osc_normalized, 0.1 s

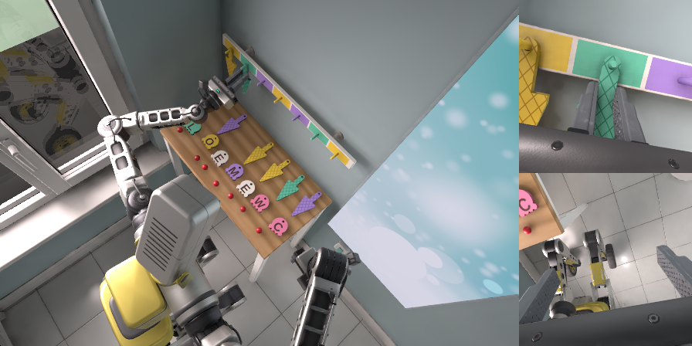R 330 -233 286, 0 0 -100, 0 -100 0, 110. L 546 437 276, 94 12 31, 12 -99 0, 18. Base. Camera 98 -226 1178, 29 32 -90, 84 -54 8

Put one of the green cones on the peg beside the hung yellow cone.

[0.000, 0.000, 0.000, 0.000, 0.000, 0.000, -1.00, 0.004, -0.004, 0.001, 0.000, 0.000, 0.000, 1.00, 0.000, 0.000, 0.000]
